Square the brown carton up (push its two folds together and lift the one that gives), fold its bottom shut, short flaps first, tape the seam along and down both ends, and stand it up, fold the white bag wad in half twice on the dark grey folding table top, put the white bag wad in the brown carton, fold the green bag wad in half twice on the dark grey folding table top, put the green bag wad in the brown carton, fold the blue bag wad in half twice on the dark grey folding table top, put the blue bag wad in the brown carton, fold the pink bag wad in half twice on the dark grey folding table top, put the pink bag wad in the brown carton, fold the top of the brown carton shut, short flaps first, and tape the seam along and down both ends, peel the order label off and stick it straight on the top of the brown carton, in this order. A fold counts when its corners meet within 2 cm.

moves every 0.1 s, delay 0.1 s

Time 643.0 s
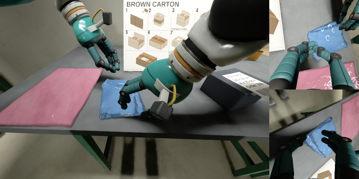C541 R500552290453587517419450530040t500470646i512528647m488528646e600481287 L483539324548587487474500403000t500504643i512496646m488496646e408495273 E493540

R498502499t500507498i500495499m500495499
R497501501t500503500i500497500m500497500
R496501502t500507498i500494499m500495499
R496501502t500514496i500489497m500489497
R497501501t500499501i500500501m500500501
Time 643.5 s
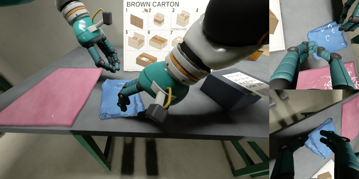C541 R498553290453587517419450530027t500478644i512522646m488522646e598482287 L483539324548587487474500403000t500504643i512496646m488496646e408495273 E493540

R497500501i500504501
R498500501m500506502
hold
hold
Rt500505500i500495500m500495500
Ri500495500
